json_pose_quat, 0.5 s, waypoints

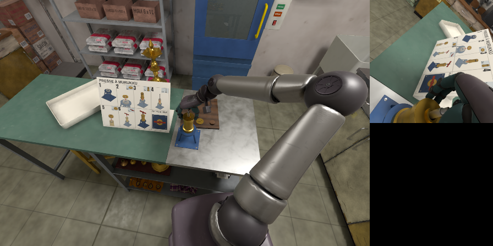R 529 75 197, 4 -2 -100, 28 96 -1, 52, tips 15 11 124, 24 78 126, 6 78 125, -10 41 64, -21 39 58. Base. Head -6 52. Camera 17 144 810, 61 -6 -79, -10 -99 0
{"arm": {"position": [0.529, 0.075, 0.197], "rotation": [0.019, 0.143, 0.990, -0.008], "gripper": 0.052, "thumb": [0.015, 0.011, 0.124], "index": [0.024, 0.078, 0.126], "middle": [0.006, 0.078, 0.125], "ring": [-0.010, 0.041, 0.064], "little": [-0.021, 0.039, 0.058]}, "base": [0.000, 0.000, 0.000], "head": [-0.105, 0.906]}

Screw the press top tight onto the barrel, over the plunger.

{"arm": {"position": [0.531, 0.074, 0.196], "rotation": [0.019, 0.553, 0.833, -0.014], "gripper": 0.036, "thumb": [0.016, 0.029, 0.122], "index": [0.023, 0.068, 0.124], "middle": [0.006, 0.068, 0.123], "ring": [-0.010, 0.041, 0.060], "little": [-0.021, 0.039, 0.055]}}
